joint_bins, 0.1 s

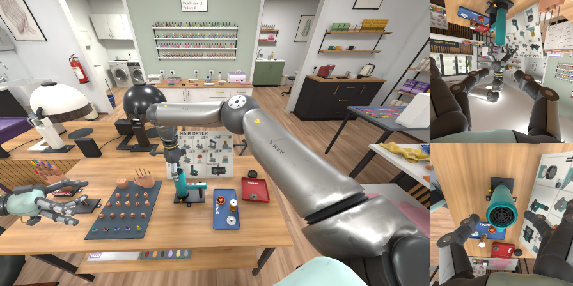R joints 104 4 -116 59 -76 24 160, 643 -57 212, -1 -1 -100, 97 -25 0, 79, tips 0 -49 145, 23 102 129, 0 48 147, -23 102 129. L joints 83 69 -93 86 -31 56 -37, 593 268 300, 16 -93 -34, 99 17 1, 43, tips 0 32 145, 23 -103 129, 0 -29 147, -23 -103 129. Torso joints 767. Base. Head -24 36. Camera 136 -31 729, 74 -32 -59, -40 -92 0

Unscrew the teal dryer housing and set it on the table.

126 127 127 126 128 128 128 162 128 128 128 128 128 128 128 128 128 128 128 128 128 128 128 128 128 128 128 88 128 128 128 128 128 128 128 128 128 128 128 128 128 128 128 128 128 128
